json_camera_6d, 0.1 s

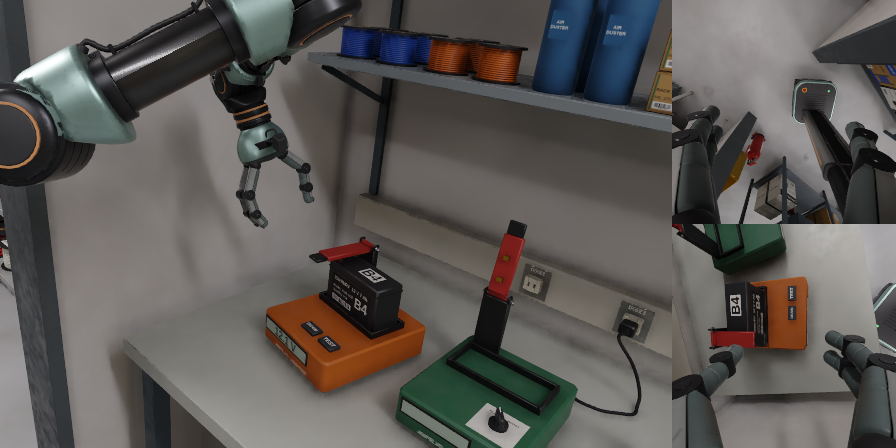R -92 -31 933, 29 91 30, -78 41 -48, 85, tips 0 -52 146, 12 51 147, -12 51 147. L -891 -156 757, -10 92 37, 99 7 8, 126, tips 0 75 145, 12 -74 147, -12 -74 147. Camera 634, 10 -92 -38
{"right": {"position": [-0.092, -0.031, 0.933], "rotation": [0.561, 0.097, -0.822, -0.776, 0.408, -0.481], "gripper": 0.085, "thumb": [0.000, -0.052, 0.146], "index": [0.012, 0.051, 0.147], "middle": [-0.012, 0.051, 0.147]}, "left": {"position": [-0.891, -0.156, 0.757], "rotation": [-0.046, -0.380, 0.924, 0.994, 0.071, 0.079], "gripper": 0.126, "thumb": [0.000, 0.075, 0.145], "index": [0.012, -0.074, 0.147], "middle": [-0.012, -0.074, 0.147]}}

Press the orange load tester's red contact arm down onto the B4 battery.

{"done": true}
